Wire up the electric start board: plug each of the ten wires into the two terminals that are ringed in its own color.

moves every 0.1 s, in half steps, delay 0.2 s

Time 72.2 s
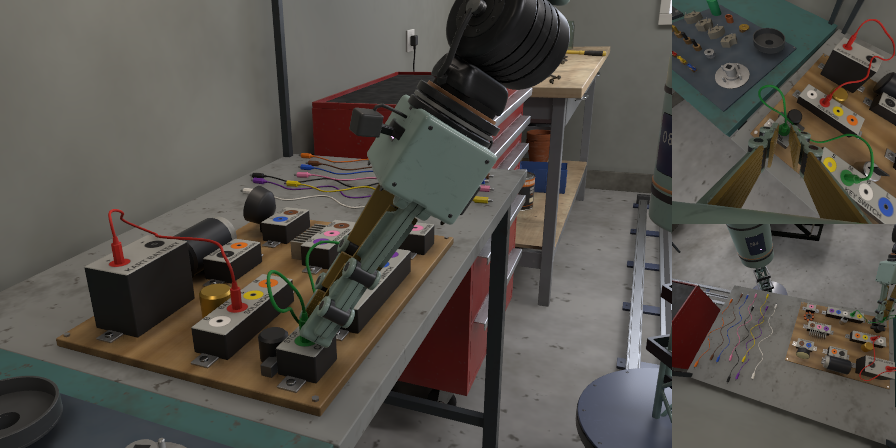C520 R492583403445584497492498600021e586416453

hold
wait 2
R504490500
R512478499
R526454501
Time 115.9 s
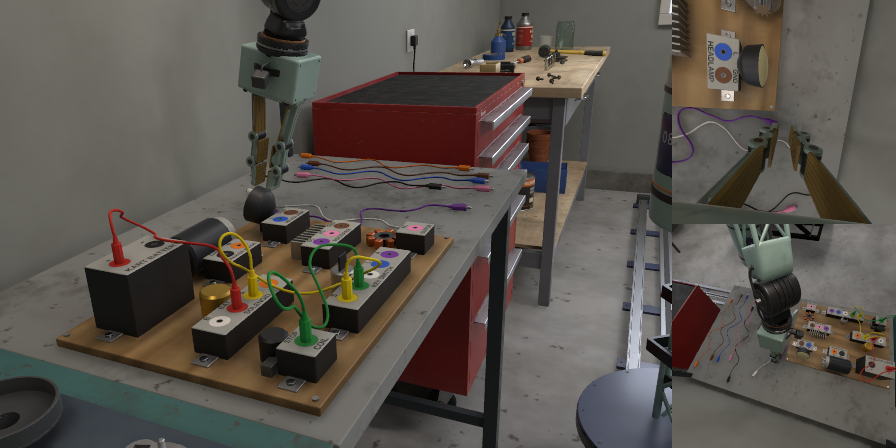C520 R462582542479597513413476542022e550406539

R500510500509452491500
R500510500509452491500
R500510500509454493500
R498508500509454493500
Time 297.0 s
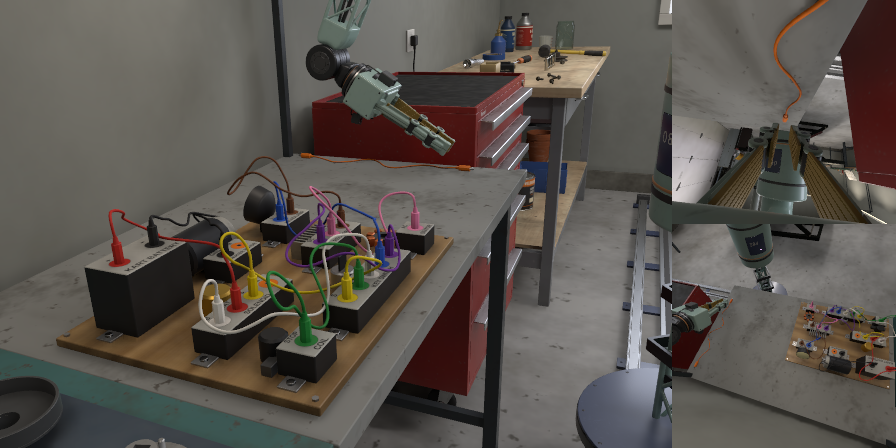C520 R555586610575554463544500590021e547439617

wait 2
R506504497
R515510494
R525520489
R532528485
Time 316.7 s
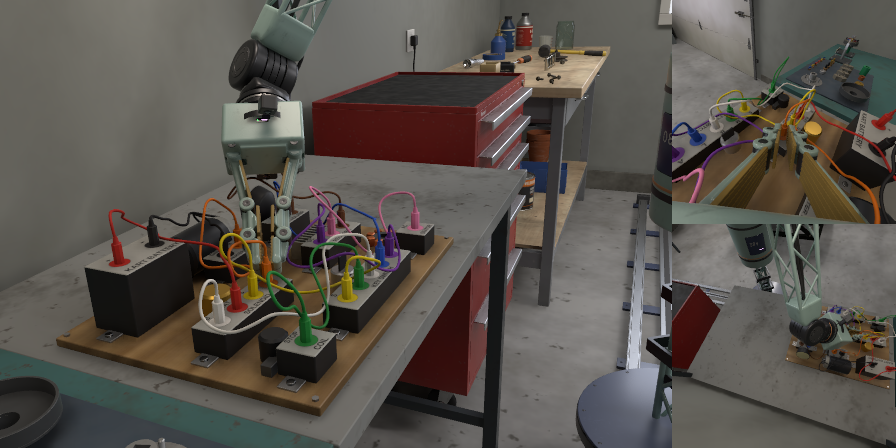C520 R472583445505560421400498492011e537437526

R500520498
hold
hold
R502514498
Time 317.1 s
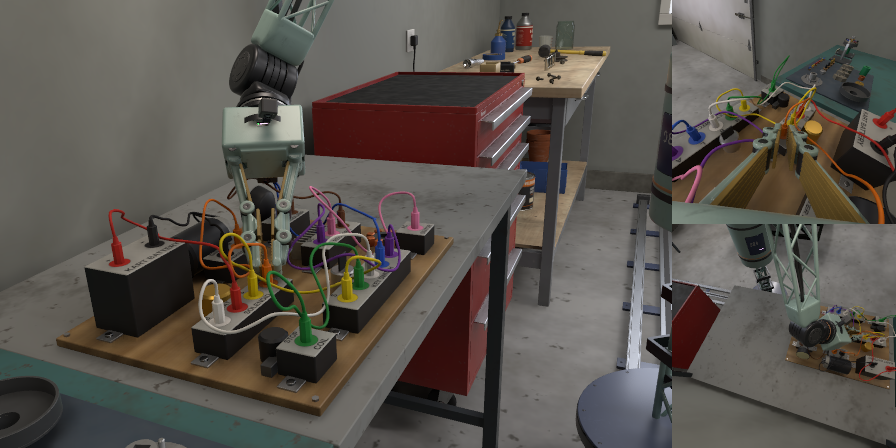C520 R472584445505560420400498492011e536439526

R502506498
hold
hold
R500504498502500500511
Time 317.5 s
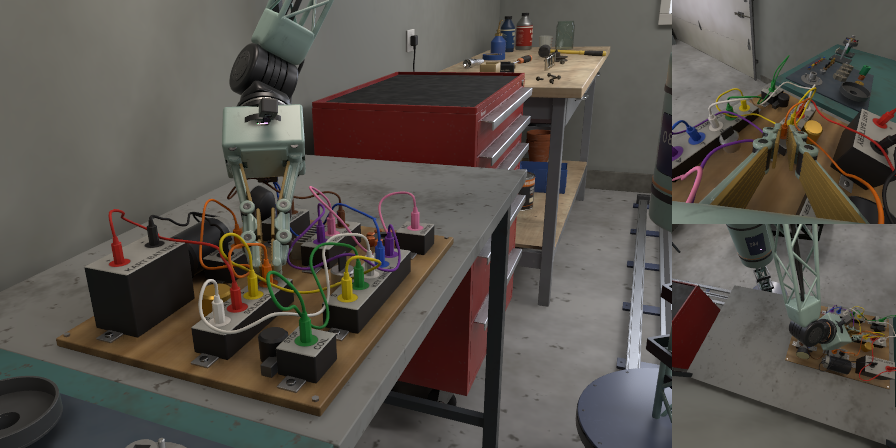C520 R472584445505560421400498492011e537438526

R500500498
hold
hold
hold
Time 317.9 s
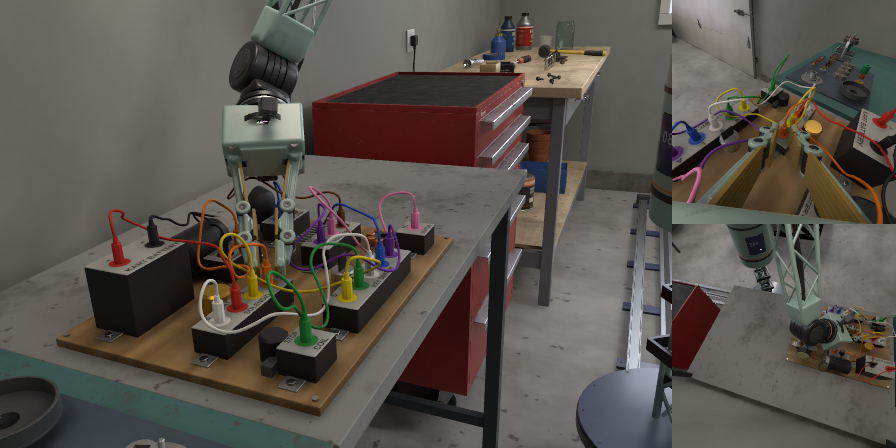C520 R472583445505561421400498493022e537437525

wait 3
R499492508
R498482520
R498462540
R498446558
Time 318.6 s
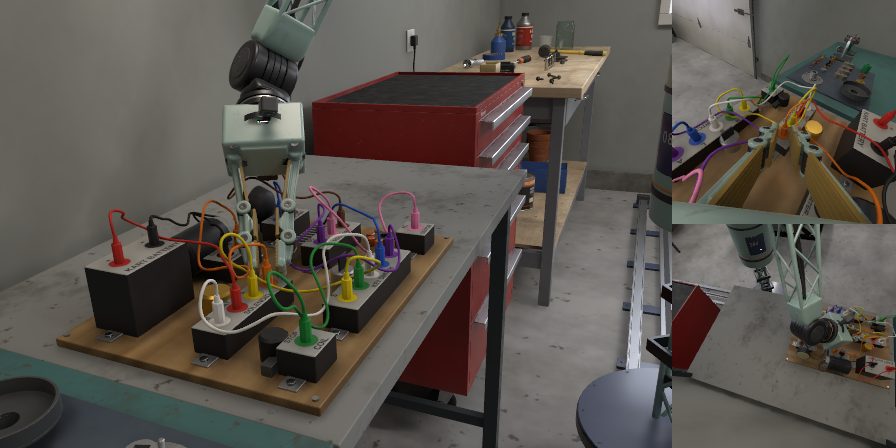C520 R472583445505562421400498492022e537436525

R496426578500502500500
R497410586500504498500
R507398581500506498500
R526396573500506498500
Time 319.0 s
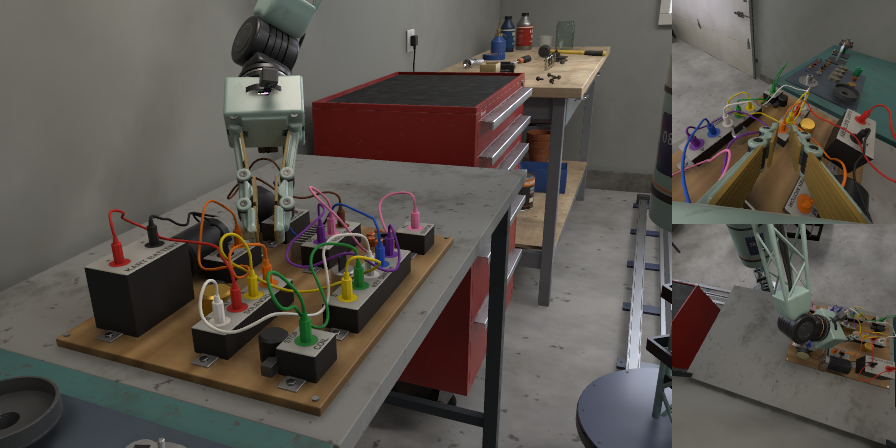C520 R471573456503561421400498494022e540427533

R554418576500508498500
R580442583500508498500
R593458588500508498500
R595460589500506498500
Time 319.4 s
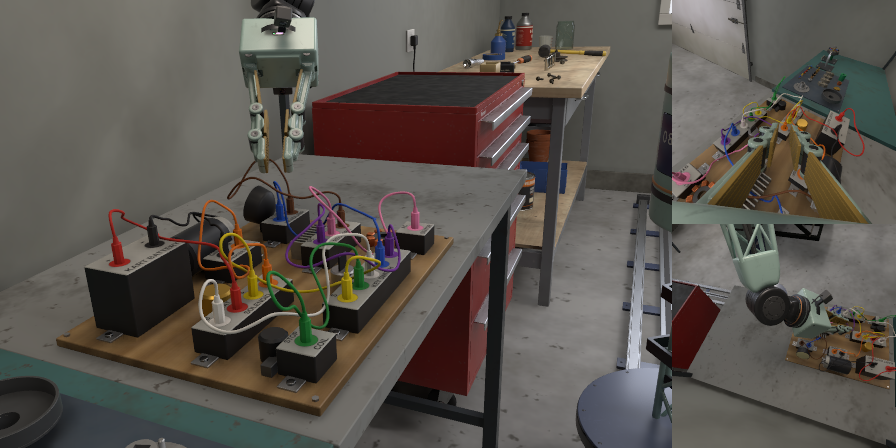C520 R477553473498561421400497501022e549407545

R594464584500504496500
R588468580501504494500
R579476571501502494500
R568480561500500496500
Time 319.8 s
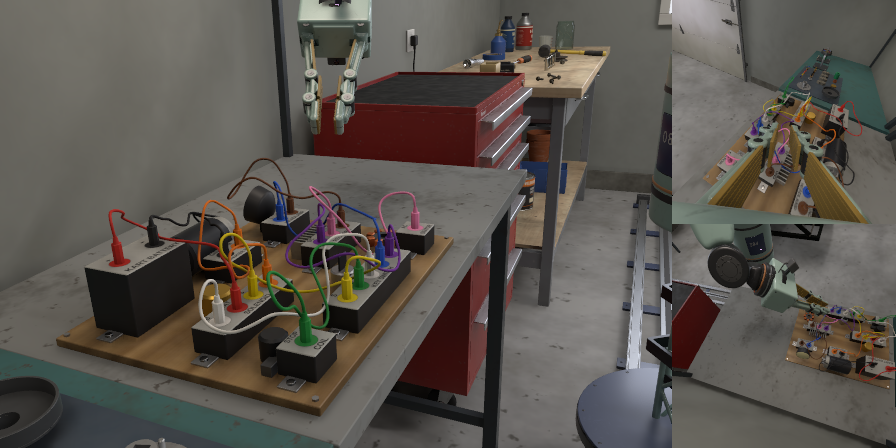C520 R496544491491561421400496509022e561390557

R551486548
R540490536500498496500
R528496523
R518498516
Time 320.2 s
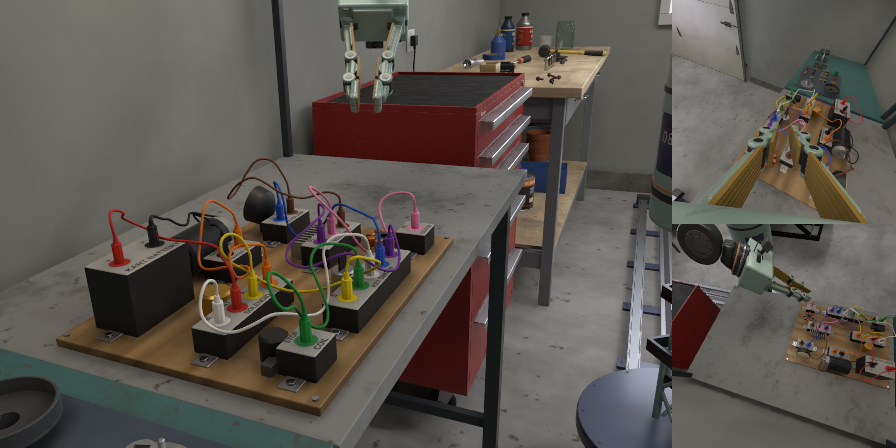C520 R510540504488561422401497513022e569381566

hold
hold
hold
hold
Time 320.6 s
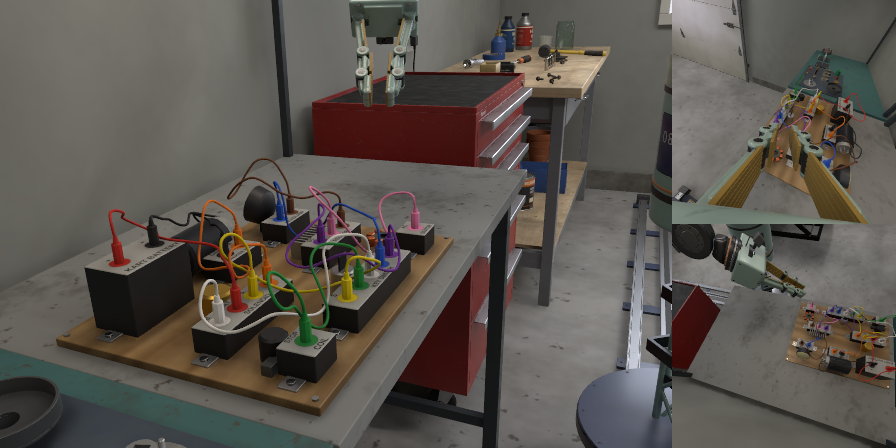C520 R514539508489561422401498512022e571379569

hold
hold
hold
hold
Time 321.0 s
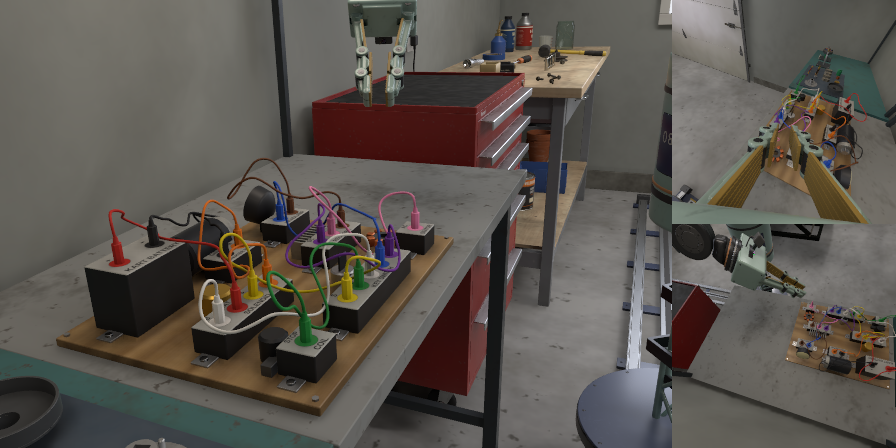C520 R514539508490561422401499512022e571380569

hold
hold
hold
hold
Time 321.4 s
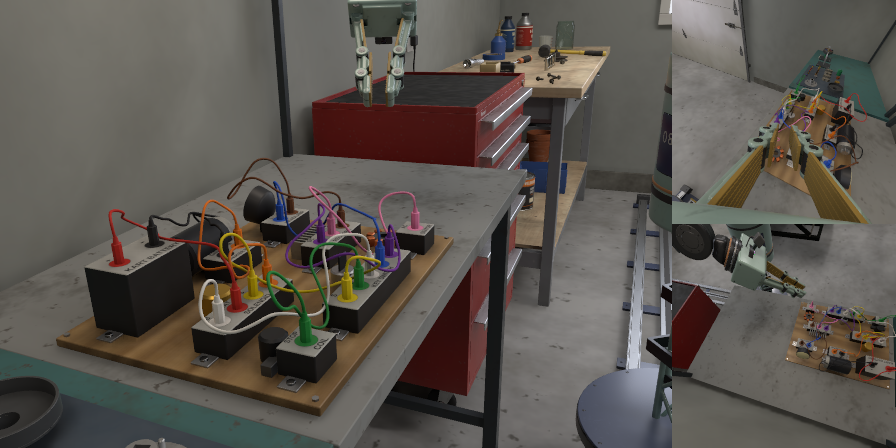C520 R514539508490561422401499512022e571380569

hold
hold
hold
hold
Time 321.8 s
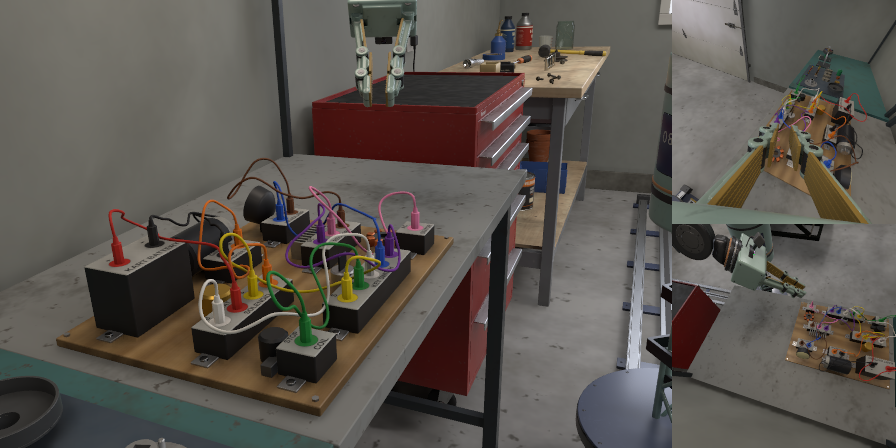C520 R514539508490561422401499512022e571380569

done
